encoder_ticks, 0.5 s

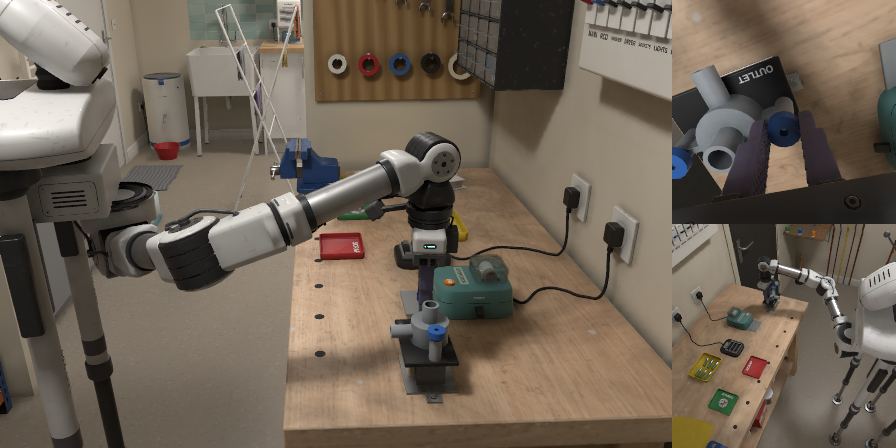R joints 70 107 -77 74 -77 107 -155, 733 -298 121, 0 0 -100, 30 96 0, 24. Torso joints 521. Base. Camera 424 -1111 597, 18 91 -38, 98 -20 -1
2844,3261,1174,2888,1173,3264,283,24,521,0,0,2048

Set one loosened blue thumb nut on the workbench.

2845,3257,1180,2889,1168,3267,202,39,521,0,0,2048
